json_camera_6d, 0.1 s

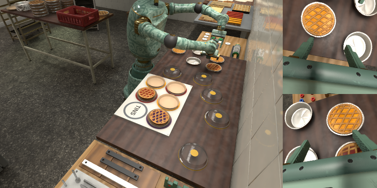R 546 -299 1440, 33 12 94, 88 31 -35, 110. L 624 -412 1525, -22 95 24, -90 -30 33, 79. Base. Camera 790, 0 -75 -66
{"right": {"position": [0.546, -0.299, 1.440], "rotation": [0.337, -0.942, 0.006, 0.884, 0.314, -0.348], "gripper": 0.110}, "left": {"position": [0.624, -0.412, 1.525], "rotation": [-0.384, 0.136, -0.913, -0.896, -0.295, 0.333], "gripper": 0.079}, "base": [0.000, 0.000, 0.000]}

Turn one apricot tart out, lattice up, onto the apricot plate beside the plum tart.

{"right": {"position": [0.554, -0.301, 1.446], "rotation": [0.316, -0.949, 0.000, 0.890, 0.297, -0.347], "gripper": 0.110}, "left": {"position": [0.624, -0.412, 1.525], "rotation": [-0.384, 0.136, -0.913, -0.896, -0.296, 0.333], "gripper": 0.079}, "base": [0.000, 0.000, 0.001]}
